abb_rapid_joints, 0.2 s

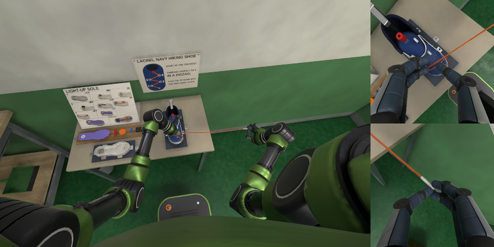R joints 45 -2 100 27 -103 -9, 466 -446 195, 73 -4 -68, 50 -64 58, 0, tips 0 -7 145, 12 7 146, -12 2 144. L joints -17 10 85 37 -93 48, 546 -10 173, 41 -23 -88, -76 -63 -19, 13, tips 0 16 146, 12 -15 146, -12 -14 147. Torso joints 834. Base. Head -8 60. Camera 99 -10 1003, 49 -7 -87, -14 -99 0
T_ROB_R: MoveAbsJ [45.3,-2.4,100.3,26.5,-103.1,-9.1], vmax, fine, tool0;
T_ROB_R: g_MoveTo 0.0;
T_ROB_R: Set_thumb [0.0,-6.6,144.9];
T_ROB_R: Set_index [11.5,7.2,145.8];
T_ROB_R: Set_middle [-11.5,2.4,144.4];
T_ROB_L: MoveAbsJ [-17.4,9.9,84.8,37.5,-93.0,47.8], vmax, fine, tool0;
T_ROB_L: g_MoveTo 13.4;
T_ROB_L: Set_thumb [0.0,16.1,145.9];
T_ROB_L: Set_index [11.5,-14.6,146.3];
T_ROB_L: Set_middle [-11.5,-14.1,146.6];
Set_torso [834.2];
Set_base [0.0,0.0,0.0];
Set_head [-7.9,60.0];

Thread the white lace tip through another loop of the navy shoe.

T_ROB_R: MoveAbsJ [47.6,-0.8,99.2,26.3,-104.6,-10.9], vmax, fine, tool0;
T_ROB_R: Set_thumb [0.0,-0.6,141.9];
T_ROB_R: Set_index [11.5,-2.3,141.2];
T_ROB_R: Set_middle [-11.5,1.3,143.3];
T_ROB_L: MoveAbsJ [-17.7,10.0,85.0,37.3,-93.0,48.3], vmax, fine, tool0;
T_ROB_L: g_MoveTo 13.5;
T_ROB_L: Set_thumb [0.0,16.4,146.0];
T_ROB_L: Set_middle [-11.5,-14.9,146.5];
